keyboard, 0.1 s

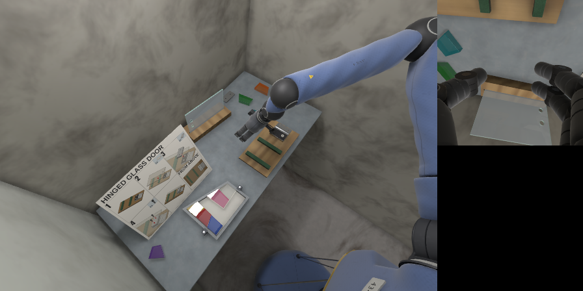R 97 828 545, -25 91 32, -65 8 -75, 65, tips 0 -44 176, 15 43 178, -15 43 178. Base. Camera 990, -4 88 48, 100 4 0

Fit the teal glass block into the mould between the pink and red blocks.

> d7 f4 w19 k3 e8 j1
